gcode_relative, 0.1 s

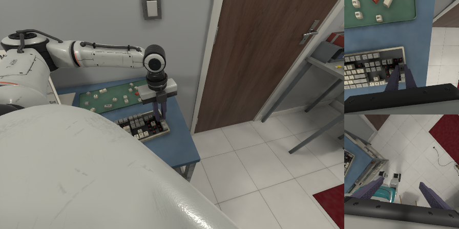R 314 -200 1265, 0 0 -100, 0 -100 0, 128. L 380 338 892, 0 0 -100, 91 -42 0, 17. Base. Head 41 49. Camera 129 52 1337, 50 44 -75, 66 -75 0

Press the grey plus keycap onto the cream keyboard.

T2 G91 G1 X-0.3 Y0.0 Z-0.6 A0.0 B0.0 C0.0 S27.1
